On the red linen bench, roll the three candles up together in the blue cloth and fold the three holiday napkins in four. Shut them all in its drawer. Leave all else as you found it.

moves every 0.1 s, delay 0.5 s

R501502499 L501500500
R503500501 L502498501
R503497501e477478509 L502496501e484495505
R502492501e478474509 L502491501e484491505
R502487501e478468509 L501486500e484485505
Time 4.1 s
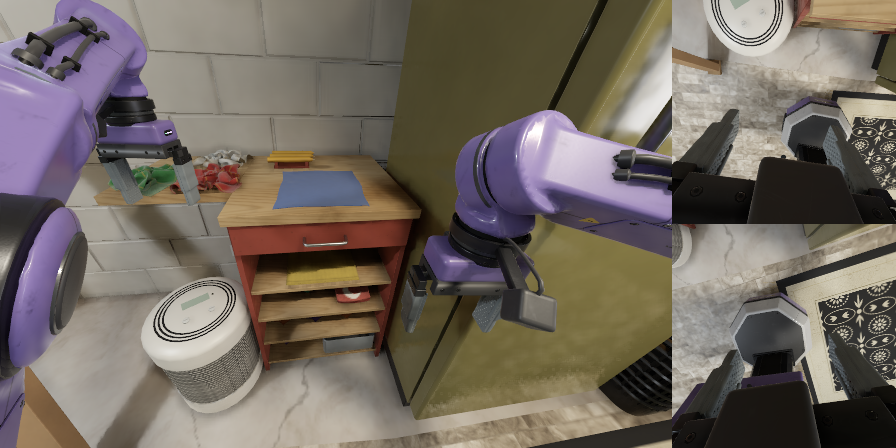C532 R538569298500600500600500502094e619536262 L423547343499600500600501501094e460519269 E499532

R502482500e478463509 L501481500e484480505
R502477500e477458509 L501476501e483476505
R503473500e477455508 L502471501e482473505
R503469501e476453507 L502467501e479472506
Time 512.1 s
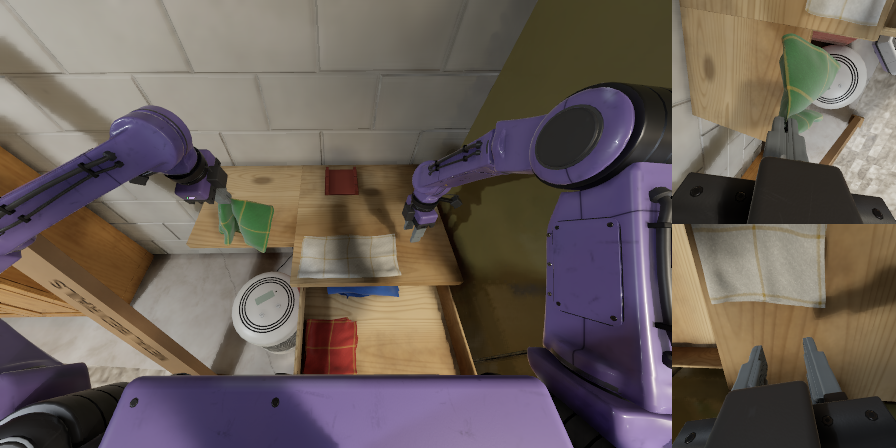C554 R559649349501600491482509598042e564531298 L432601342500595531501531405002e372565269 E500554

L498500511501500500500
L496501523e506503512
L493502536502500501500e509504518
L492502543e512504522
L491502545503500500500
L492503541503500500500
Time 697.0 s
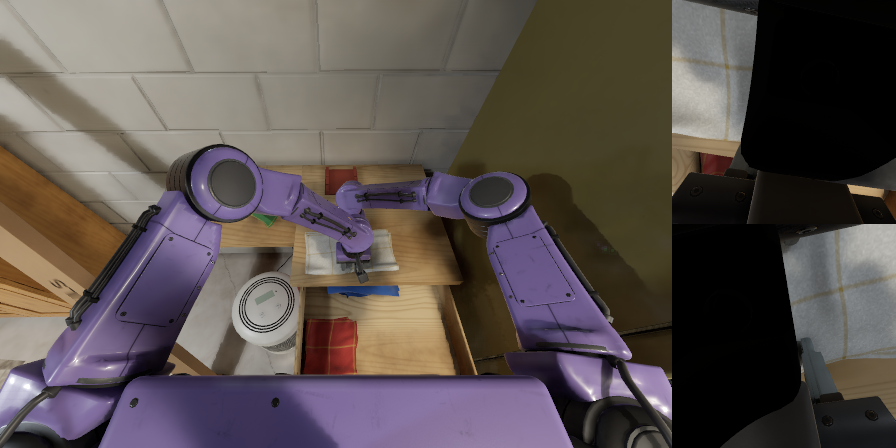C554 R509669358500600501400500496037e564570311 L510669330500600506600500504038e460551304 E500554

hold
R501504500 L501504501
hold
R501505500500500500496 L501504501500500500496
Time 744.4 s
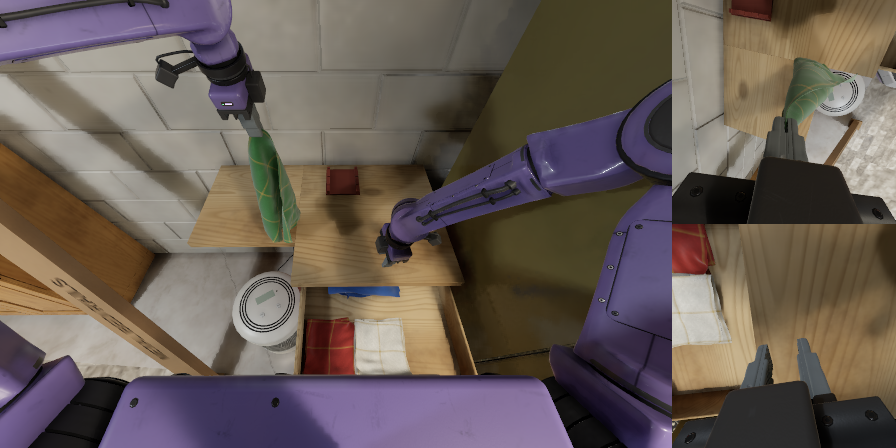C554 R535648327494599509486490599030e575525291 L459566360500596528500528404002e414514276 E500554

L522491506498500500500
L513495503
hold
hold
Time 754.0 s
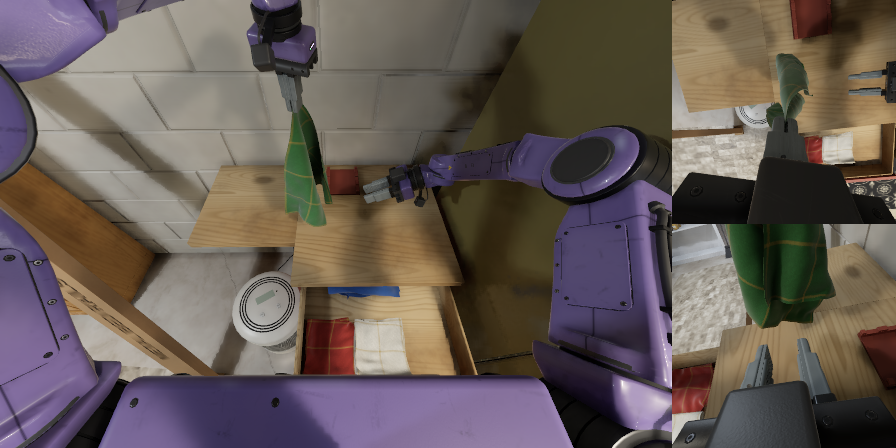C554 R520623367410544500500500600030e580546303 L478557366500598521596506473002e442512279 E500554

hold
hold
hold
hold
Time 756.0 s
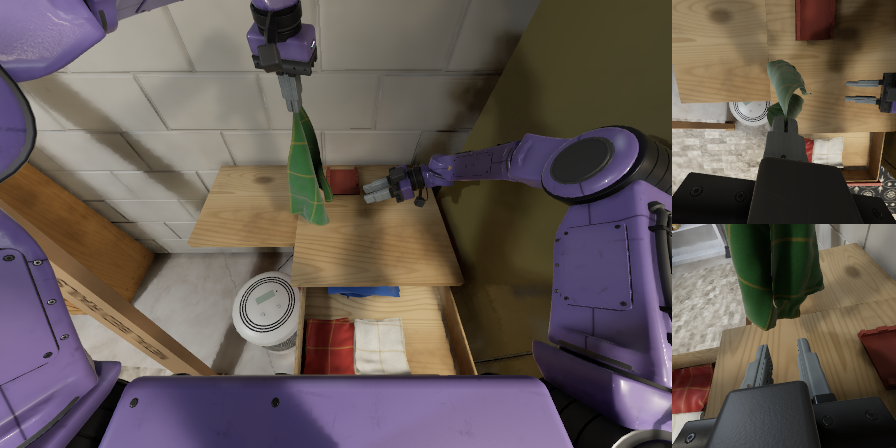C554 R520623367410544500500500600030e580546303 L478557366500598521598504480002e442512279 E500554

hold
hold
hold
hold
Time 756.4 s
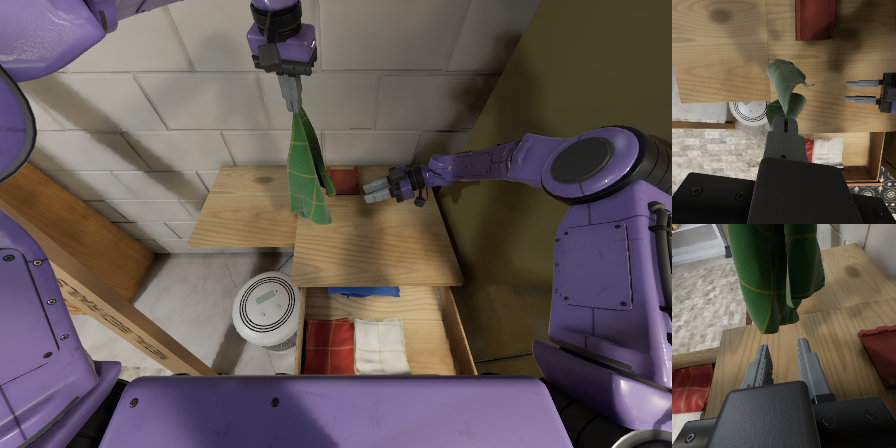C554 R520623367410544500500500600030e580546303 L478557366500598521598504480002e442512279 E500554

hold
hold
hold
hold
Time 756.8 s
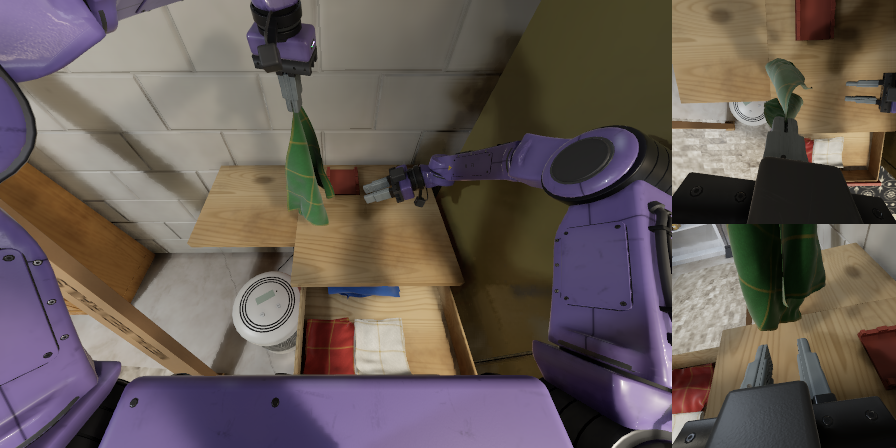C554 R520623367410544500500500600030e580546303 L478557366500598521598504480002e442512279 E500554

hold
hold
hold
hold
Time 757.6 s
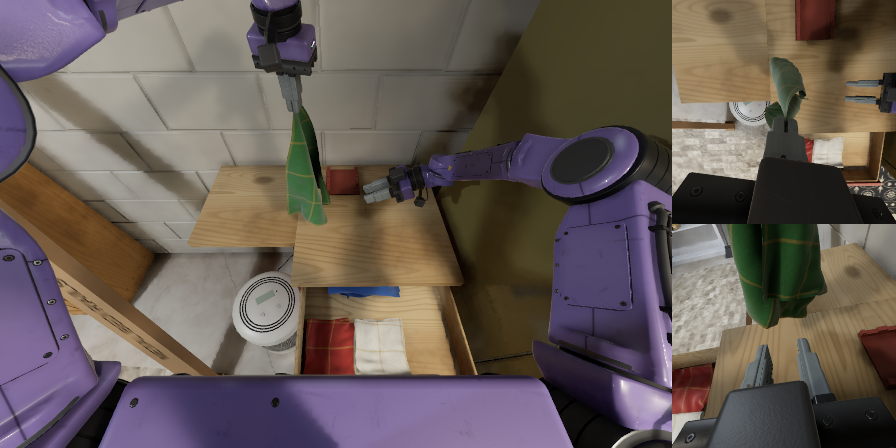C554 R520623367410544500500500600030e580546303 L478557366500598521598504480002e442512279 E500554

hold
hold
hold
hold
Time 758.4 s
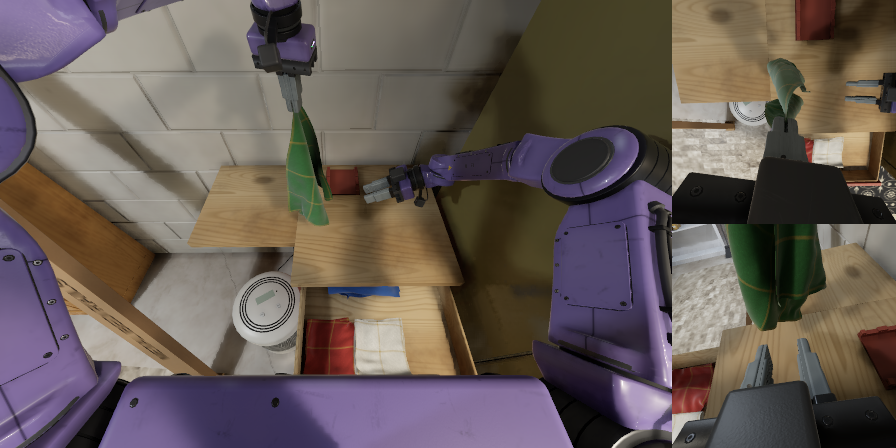C554 R520623367410544500500500600030e580546303 L478557366500598521598504480002e442512279 E500554

hold
hold
hold
hold
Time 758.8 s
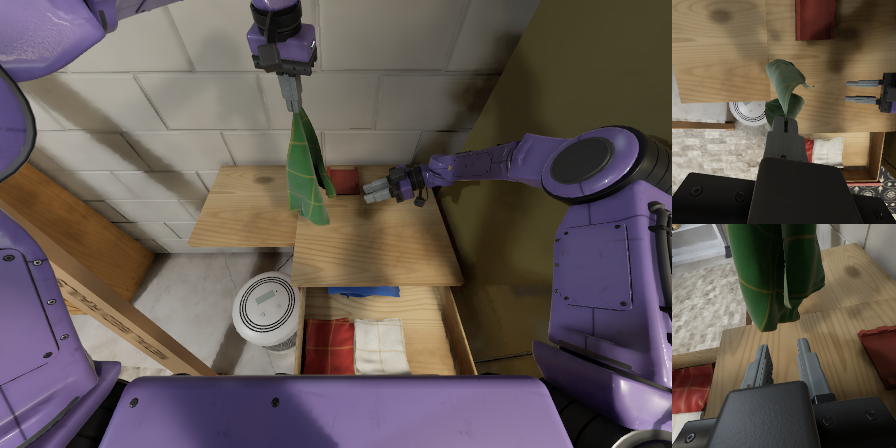C554 R520623367410544500500500600030e580546303 L478557366500598521598504480002e442512279 E500554

hold
hold
hold
hold
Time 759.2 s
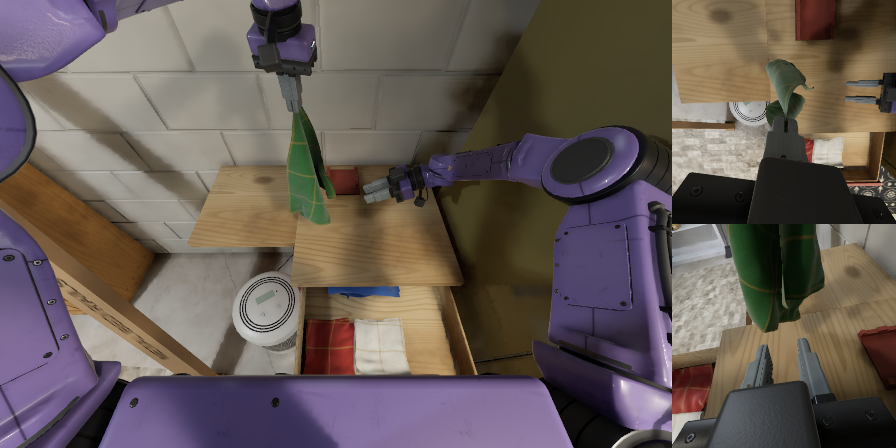C554 R520623367410544500500500600030e580546303 L478557366500598521598504480002e442512279 E500554

hold
hold
hold
hold
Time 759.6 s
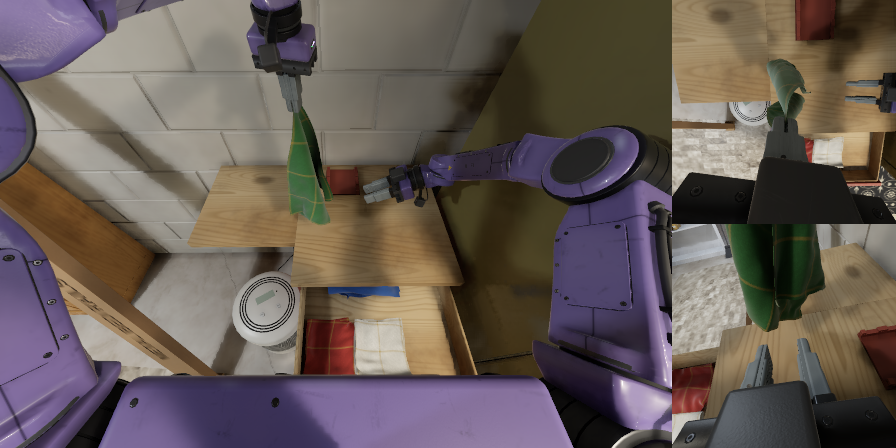C554 R520623367410544500500500600030e580546303 L478557366500598521598504480002e442512279 E500554

hold
hold
hold
hold
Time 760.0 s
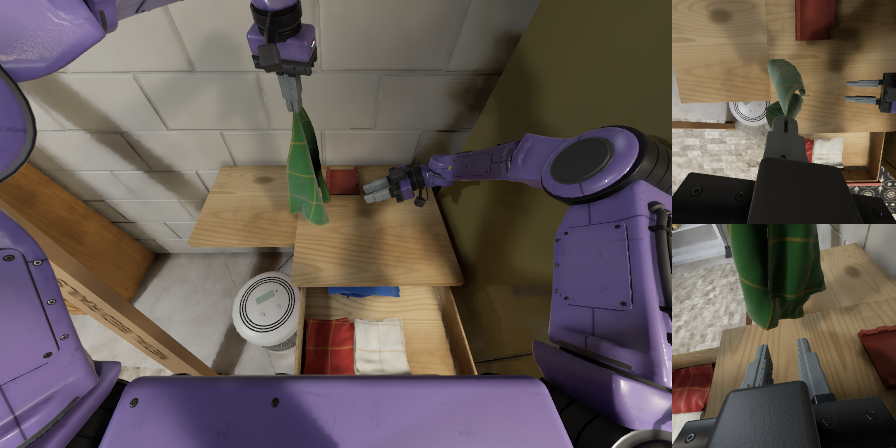C554 R520623367410544500500500600030e580546303 L478557366500598521598504480002e442512279 E500554

hold
hold
hold
hold
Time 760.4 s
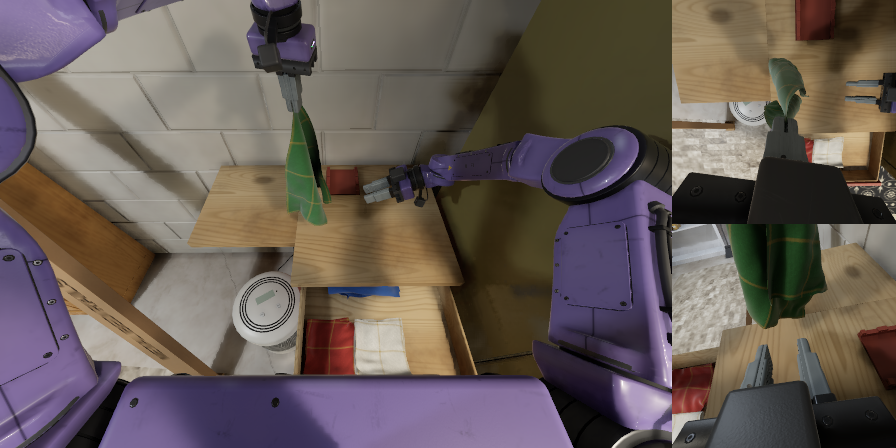C554 R520623367410544500500500600030e580546303 L478557366500598521598504480002e442512279 E500554

hold
hold
hold
hold
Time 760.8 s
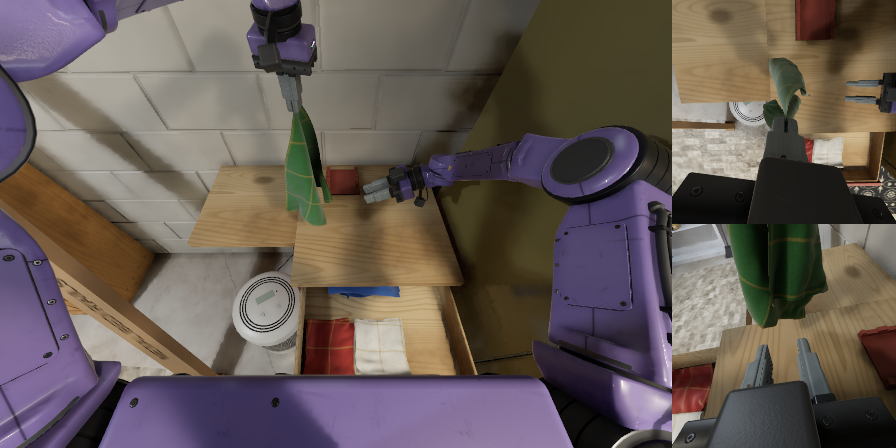C554 R520623367410544500500500600030e580546303 L478557366500598521598504480002e442512279 E500554

hold
hold
hold
hold
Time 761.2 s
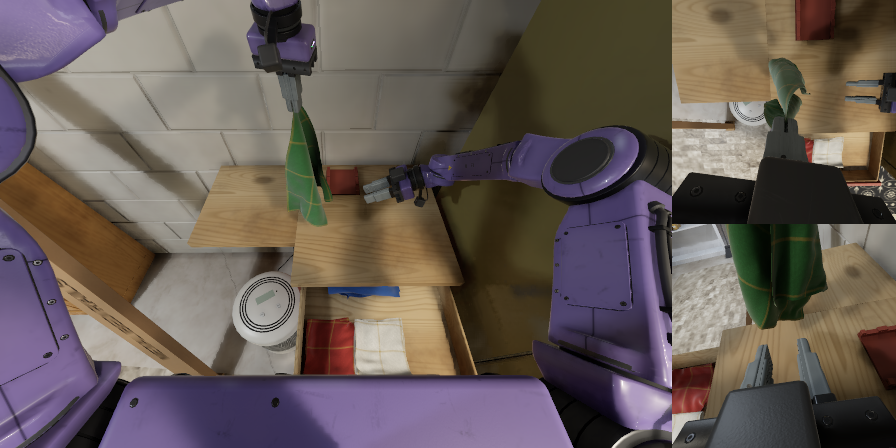C554 R520623367410544500500500600030e580546303 L478557366500598521598504480002e442512279 E500554

hold
hold
hold
hold
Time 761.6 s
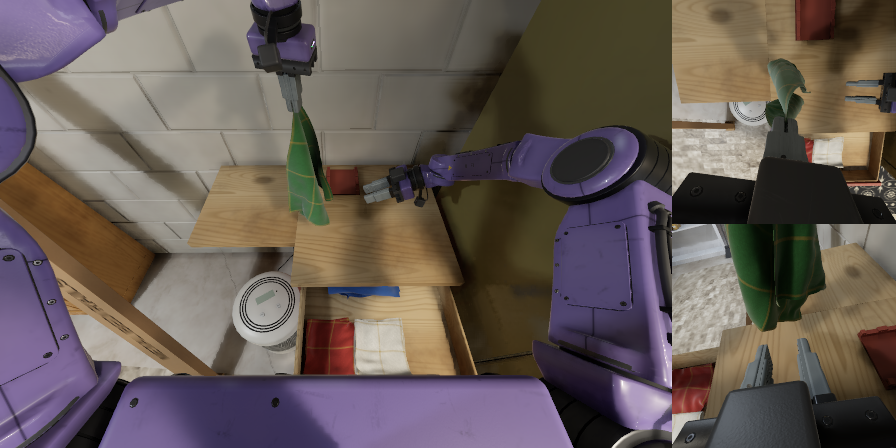C554 R520623367410544500500500600030e580546303 L478557366500598521598504480002e442512279 E500554

hold
hold
R494501500500498502497
R487501501500496504500
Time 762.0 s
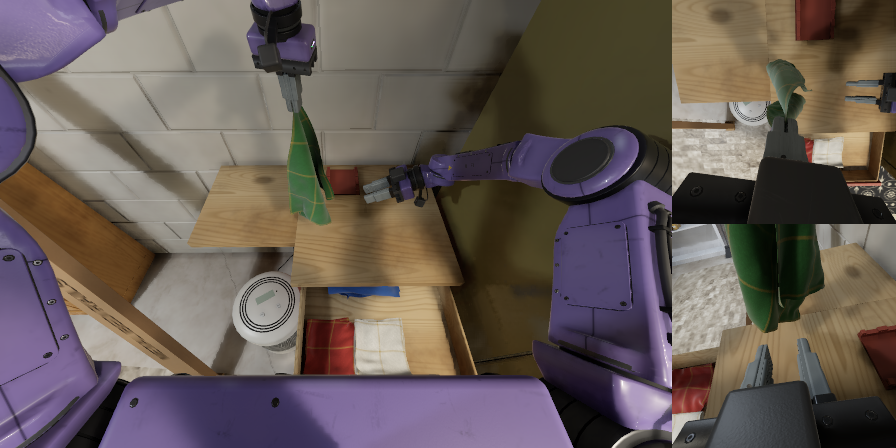C554 R520623367410544500500500600030e580546303 L478557366500598521598504480002e442512279 E500554

R479502502500493506500
R474502504500492507500
R470504504500491507500
R468504503500491507497
R469503503500492506500
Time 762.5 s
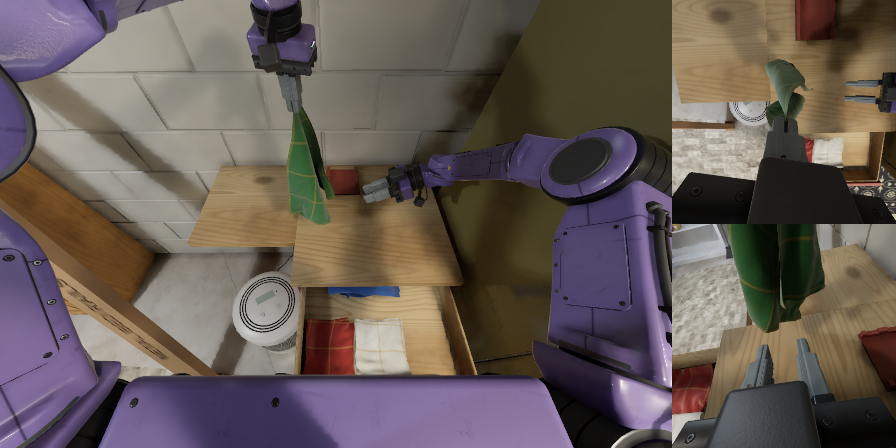C554 R520623367410543499499500600027e580546303 L478557366500598521598504480002e442512279 E500554

R471502503500494505500
R474502502
R476503500
R478503498
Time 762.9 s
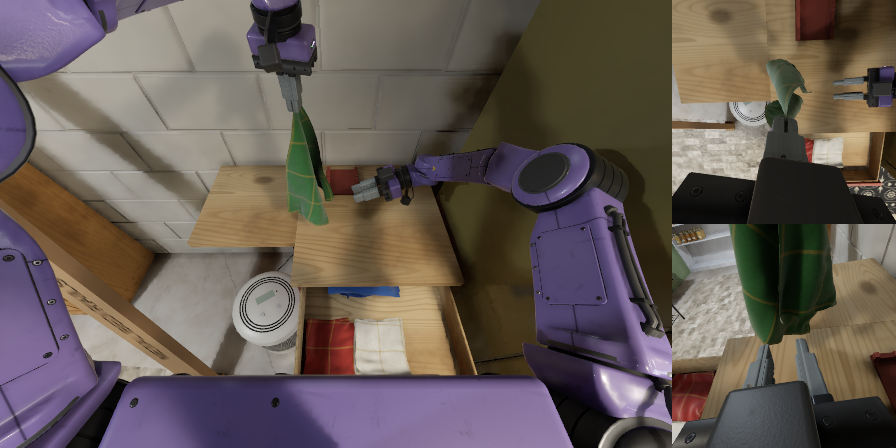C554 R511624368407536490490500599024e577554306 L478557366500598521598504480002e442512279 E500554

R479502496e487499502
R482501495
R486501496
R492501497
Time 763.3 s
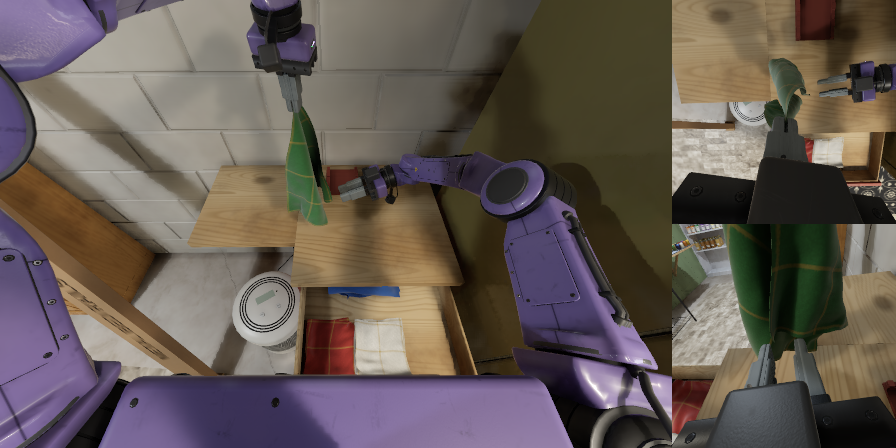C554 R501625369406531484483500598024e571563309 L478557366500598521598504480002e442512278 E500554

hold
hold
hold
hold
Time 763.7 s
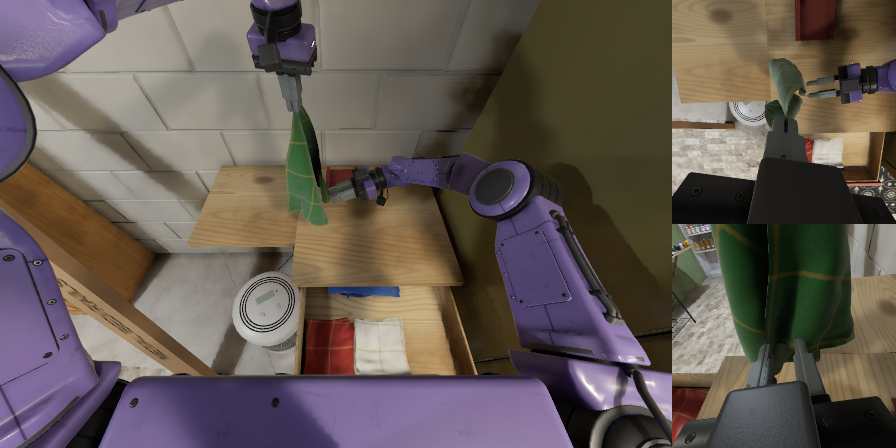C554 R494626368406531484483499599024e566563310 L478557366500598521598504480002e442512279 E500554

hold
hold
hold
hold
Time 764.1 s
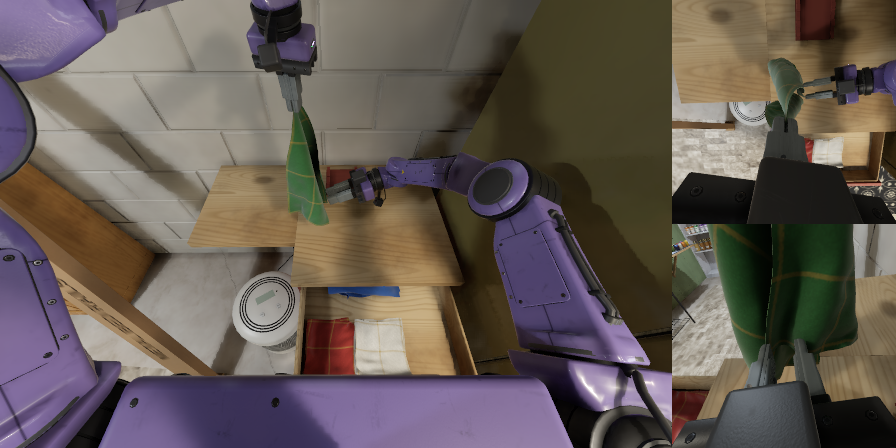C554 R492626368406531484483499599024e565562310 L478557366500598521598504479002e442512279 E500554

hold
hold
hold
hold
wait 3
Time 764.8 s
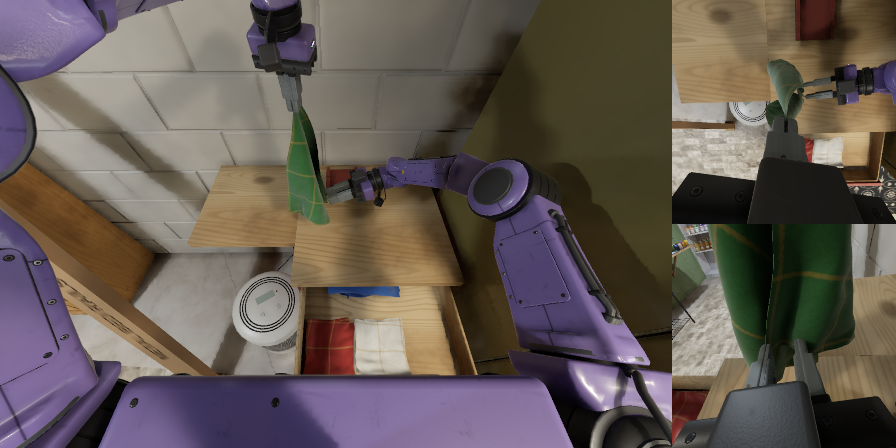C554 R492626368406531484483499599024e565562310 L478557366500598521598504480002e442512279 E500554

hold
hold
hold
hold
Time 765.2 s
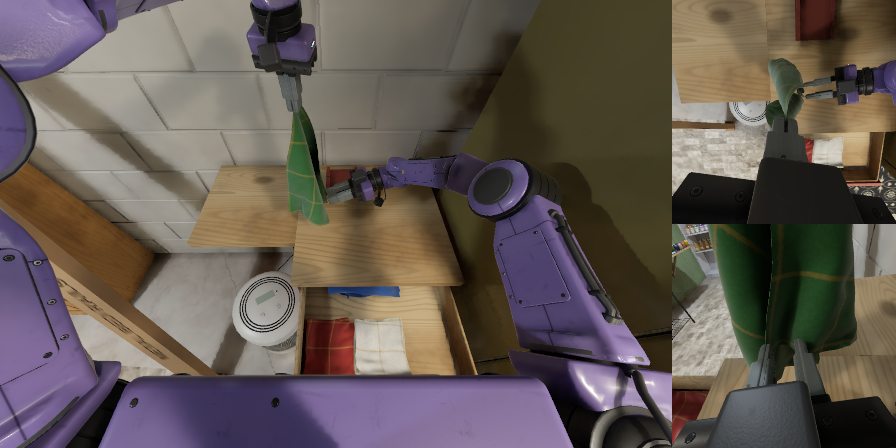C554 R493626368406531484483499599024e566562310 L478557366500598521598504480002e442512279 E500554

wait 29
R504499501499501501500
R507498501499502501503
R511497501499503501500
R514497500500503500500
R516497498500504500500
R516496496500505500500
R514497495500506500500
R512497495500505500500
R508499496500504500500
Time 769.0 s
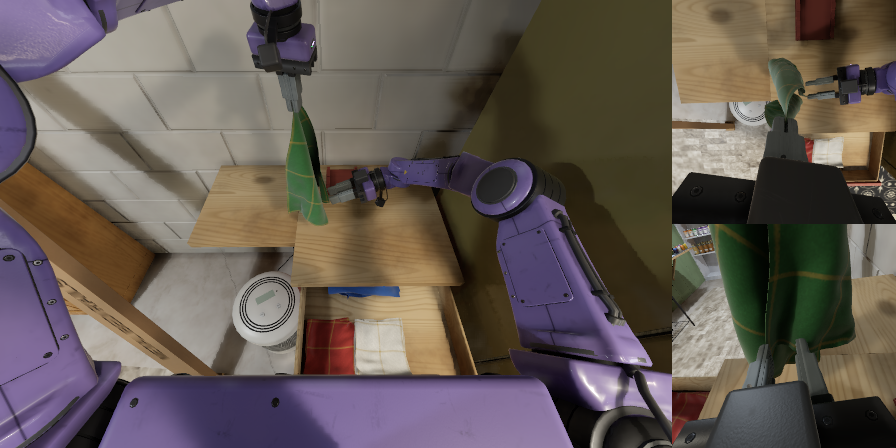C554 R494626368406530485485500599027e567562310 L478557366500598521598504479002e442512279 E500554

hold
hold
hold
hold
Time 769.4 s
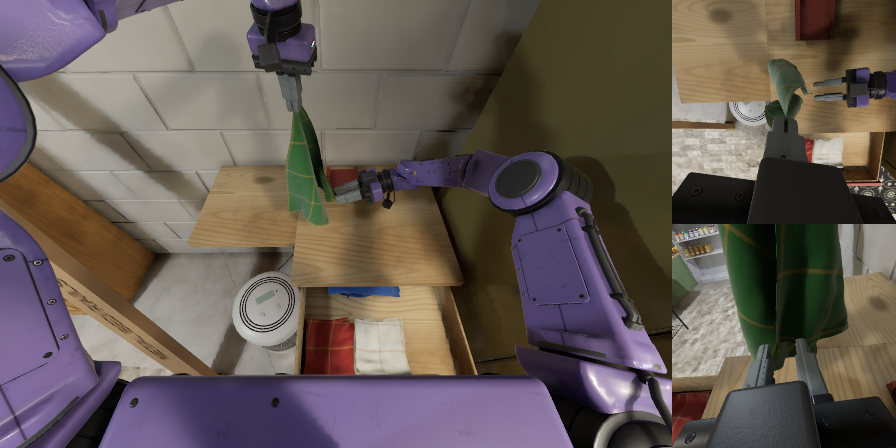C554 R500625367405530492491500600027e573556308 L478557366500598521598504479002e442512279 E500554

hold
hold
hold
hold
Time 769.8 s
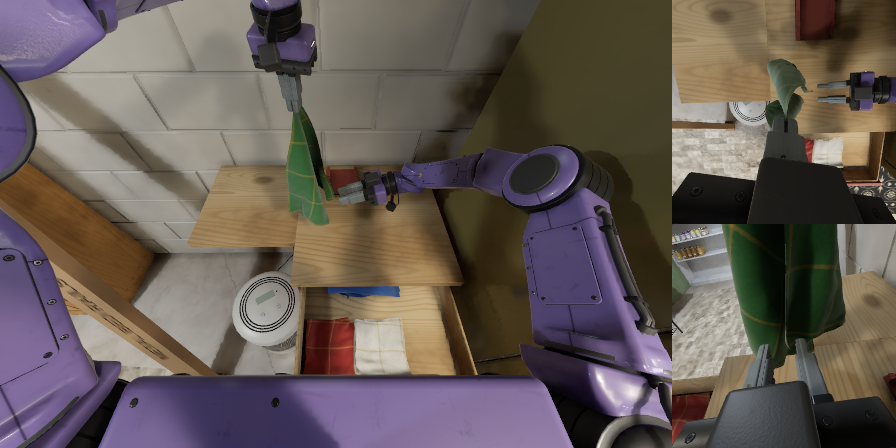C554 R501625366405530494494500600027e574555307 L478557366500598521598504480002e442512279 E500554

hold
hold
hold
hold
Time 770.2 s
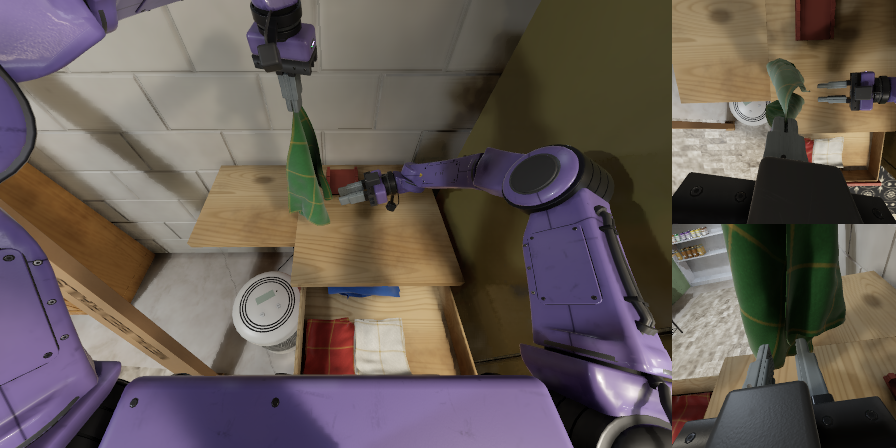C554 R501625366405530494494500600027e574555307 L478557366500598521598504480002e442512279 E500554

hold
hold
hold
hold
hold
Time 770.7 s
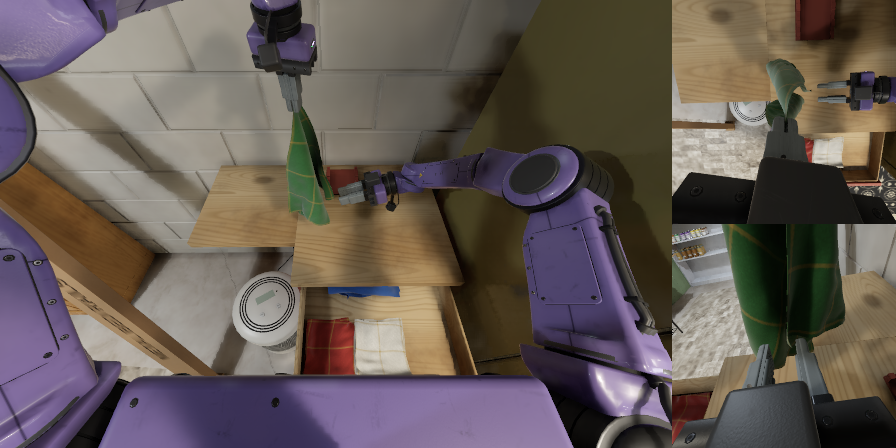C554 R501625366405530494494500600027e574555307 L478557366500598521598504480002e442512279 E500554

hold
hold
hold
hold
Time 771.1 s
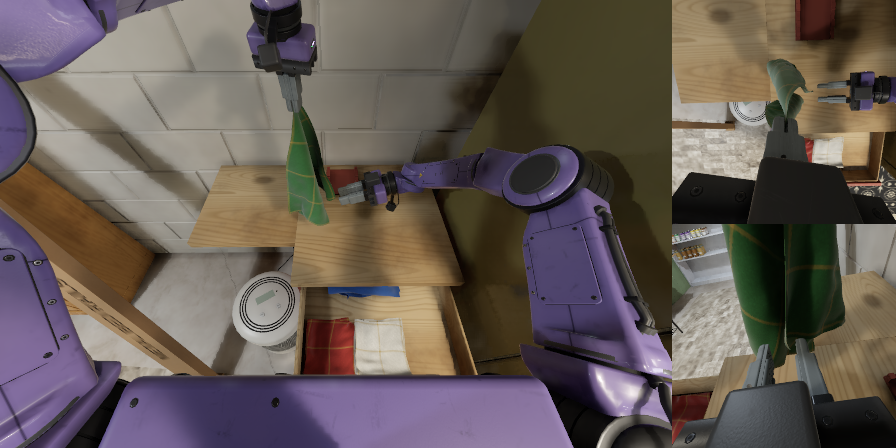C554 R501625366405530494494500600027e574555307 L478557366500598521598504480002e442512279 E500554

hold
hold
hold
hold
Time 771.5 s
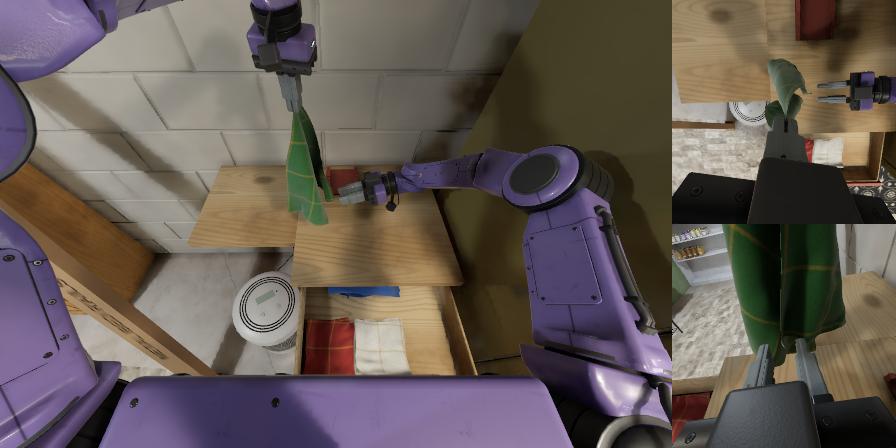C554 R501625366405530494494500600027e574555307 L478557366500598521598504480002e442512279 E500554

hold
hold
hold
hold
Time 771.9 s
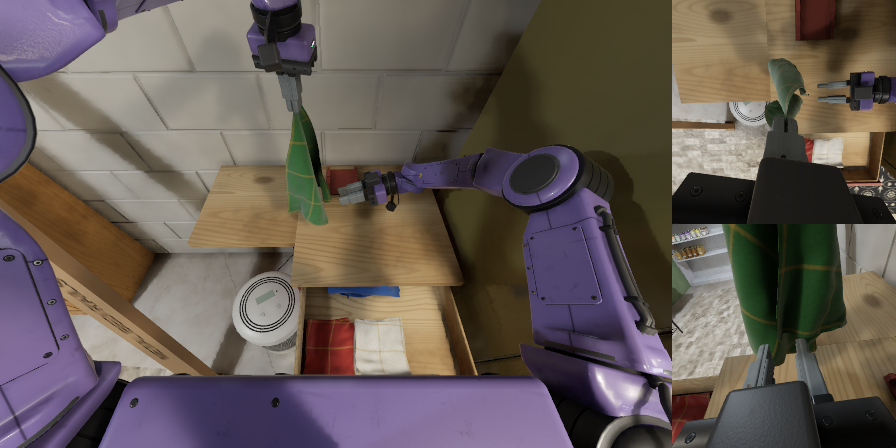C554 R501625366405530494494500600027e574555307 L478557366500598521598504480002e442512279 E500554

hold
hold
hold
hold
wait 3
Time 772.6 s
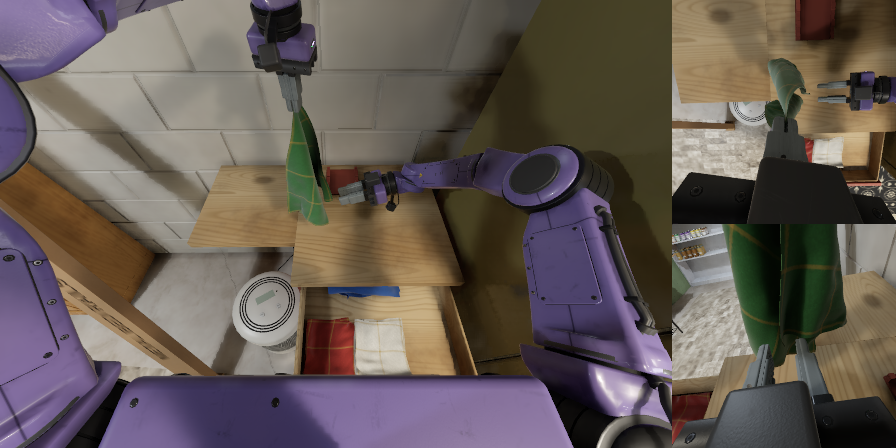C554 R501625366405530494494500600027e574555307 L478557366500598521598504480002e442512279 E500554

hold
hold
hold
hold
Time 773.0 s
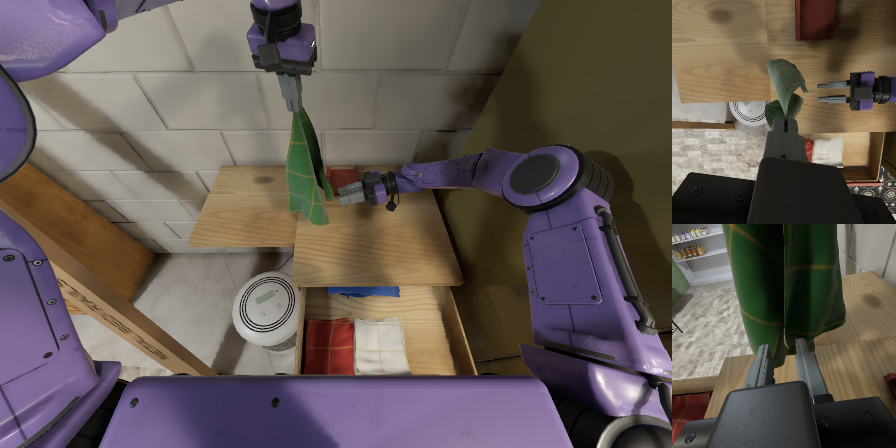C554 R501625366405530494494500600027e574555307 L478557366500598521598504480002e442512279 E500554

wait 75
R494500500500499500495
R489500500500497499491
R484501500
R482501500500497499500
R483502499500498500500
R486502498
R490503497
R494502497
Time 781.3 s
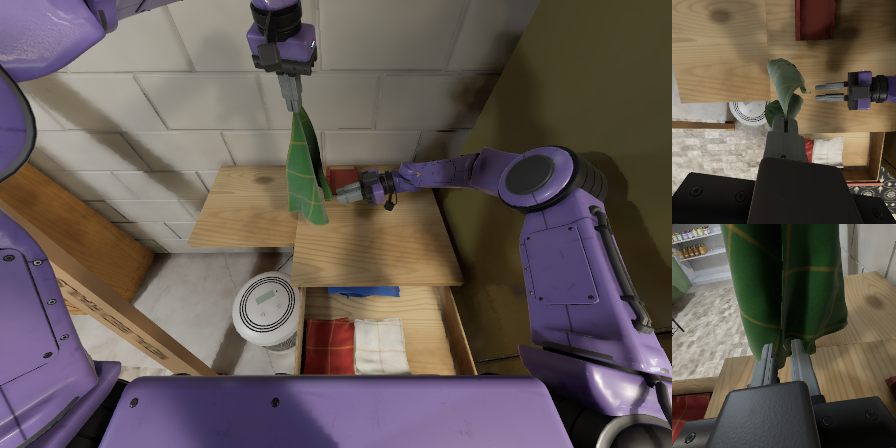C554 R499624366405531492492500600018e573556308 L478557366500598521598504480002e442512279 E500554

R496502498
hold
hold
hold
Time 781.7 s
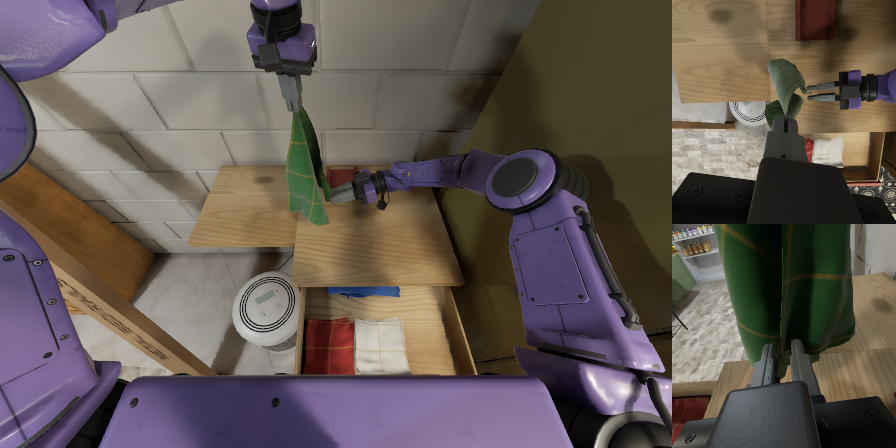C554 R494625366405531490490500599018e570557309 L478557366500598521598504480002e442512279 E500554

hold
R499500499
R498500499500500500482
R497500499
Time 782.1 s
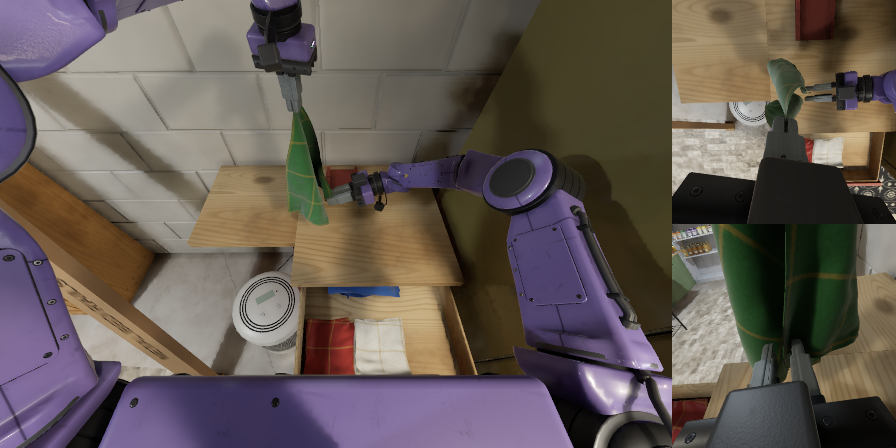C554 R492626366405531490490500599018e569558309 L478557366500598521598504479002e442512279 E500554

hold
hold
hold
hold
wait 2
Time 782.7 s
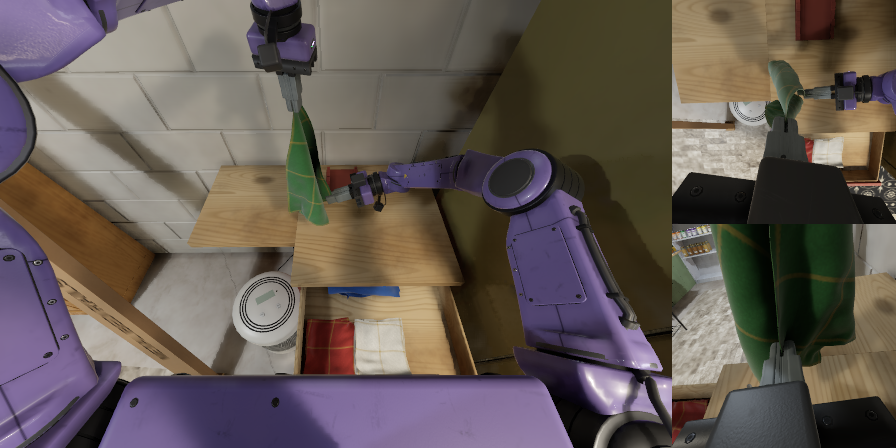C554 R492626365405531490490500599002e568558309 L478557366500598521598504480002e442512279 E500554

hold
hold
hold
hold
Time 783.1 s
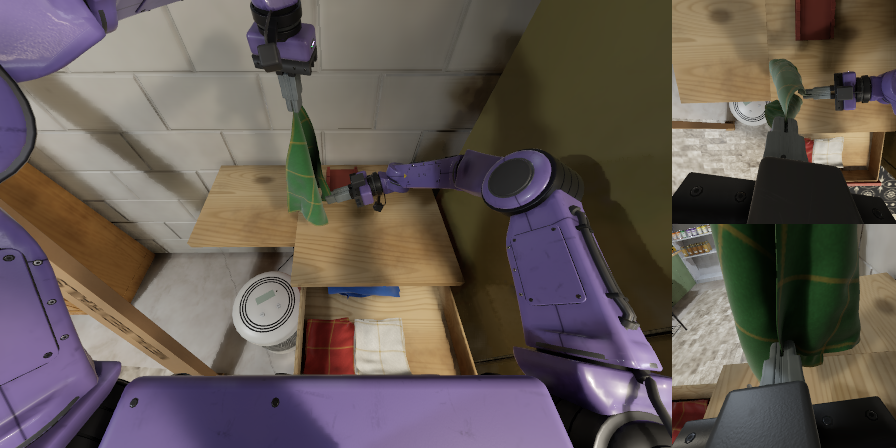C554 R491626365405531490490500599002e568558309 L478557366500598521598504480002e442512279 E500554

hold
hold
hold
hold
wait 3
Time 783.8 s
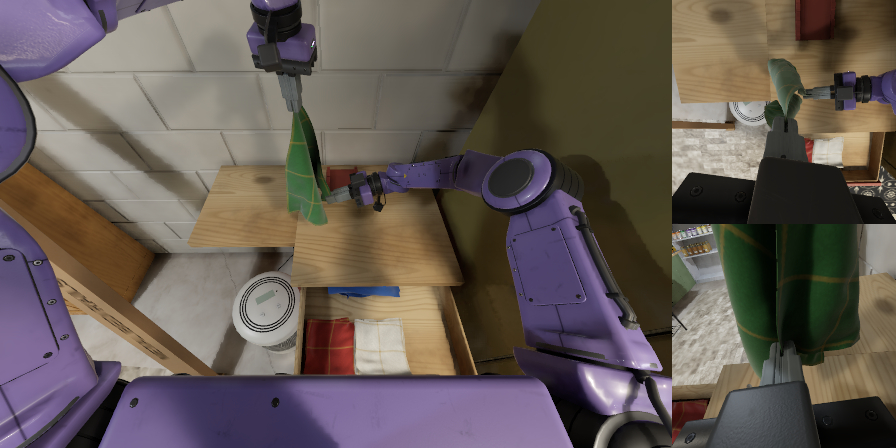C554 R491626365405531490490500599002e568558309 L478557366500598521598504480002e442512279 E500554

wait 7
Re510506500
Re519511499
R501500500500500500500e523517500
Re525519498
Re524520497
R503498502e518515497 L500500500500502501500
